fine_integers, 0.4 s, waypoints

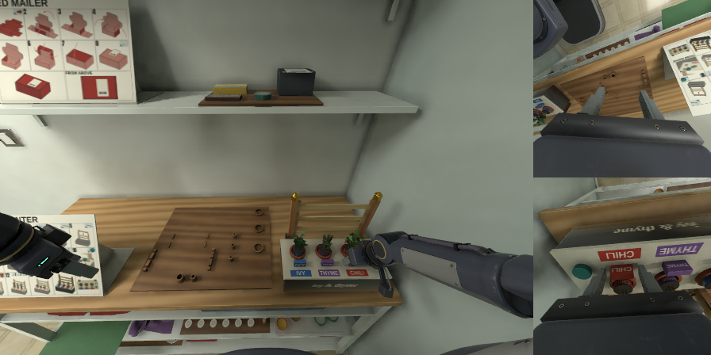R 380 -309 128, 35 0 -94, 0 100 0, 58. L 273 418 323, 23 -11 -97, 42 91 0, 63. Base. Camera 59 -1 721, 81 -1 -59, -1 -100 0
37987,-30851,12790,33,27867,-48,5779,27260,41790,32341,6197,28225,-840,6260,0,0,0

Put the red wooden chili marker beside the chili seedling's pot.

34872,-30818,17429,-11,27943,-78,5779,27243,41830,32331,6197,28226,-852,6260,2,-34,-2
